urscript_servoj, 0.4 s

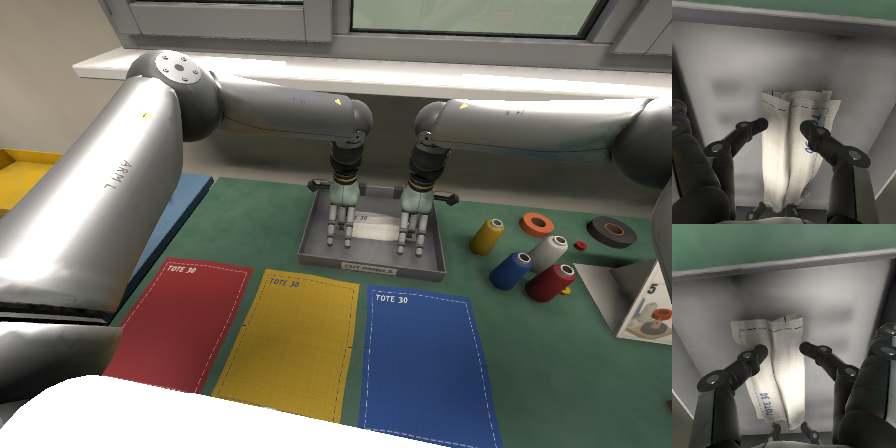R joints 107 14 -121 76 -68 21 -28, 617 -111 850, 0 -1 -100, -100 0 0, 36, tips 0 -28 145, 23 101 131, 0 26 147, -23 103 129. L joints 107 7 -124 73 -65 25 -24, 618 70 847, 0 0 -100, 100 1 0, 36, tips 0 28 145, 23 -102 129, 0 -26 147, -23 -103 129. Torso joints 649. Base. Camera 134 12 1373, 65 11 -75, 16 -99 0
servoj([1.8607, 0.2414, -2.1121, 1.3296, -1.1783, 0.3737, -0.4846]) # right
rq_move(182) # right
set_thumb([0.000, -0.028, 0.145]) # right
set_index([0.023, 0.101, 0.131]) # right
set_middle([0.000, 0.026, 0.147]) # right
set_ring([-0.023, 0.103, 0.129]) # right
servoj([1.8670, 0.1306, -2.1562, 1.2716, -1.1278, 0.4344, -0.4122]) # left
rq_move(181) # left
set_thumb([0.000, 0.028, 0.145]) # left
set_index([0.023, -0.102, 0.129]) # left
set_middle([0.000, -0.026, 0.147]) # left
set_ring([-0.023, -0.103, 0.129]) # left
set_torso([0.649])
set_base([0.000, 0.000, 0.0000])

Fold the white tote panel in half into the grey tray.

servoj([1.8257, 0.2357, -2.1212, 1.3127, -1.1569, 0.3543, -0.4879]) # right
rq_move(181) # right
set_index([0.023, 0.103, 0.128]) # right
servoj([1.8358, 0.1273, -2.1626, 1.2624, -1.1075, 0.4092, -0.4098]) # left
rq_move(180) # left
set_thumb([0.000, 0.029, 0.144]) # left
set_base([0.000, 0.000, -0.0001])
